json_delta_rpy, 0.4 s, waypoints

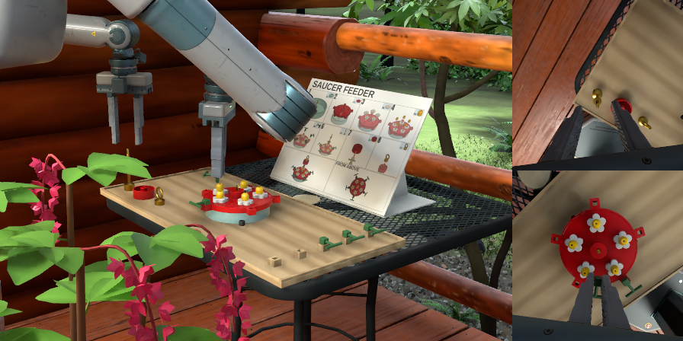R 535 -161 842, -1 4 -100, -94 -34 0, 13. L 571 131 876, 0 0 -100, 31 -95 0, 49. Camera -816 -1031 1292, 84 48 -27, 50 -87 0

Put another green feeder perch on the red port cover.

{"right": {"position": {"x": 26.0, "y": 47.5, "z": -11.7}, "rotation": {"roll": 0.4, "pitch": -0.2, "yaw": -23.6}, "grip": 0.00}, "left": {"position": {"x": -0.4, "y": -0.3, "z": 0.3}, "rotation": {"roll": 0.1, "pitch": -0.1, "yaw": -0.7}}}
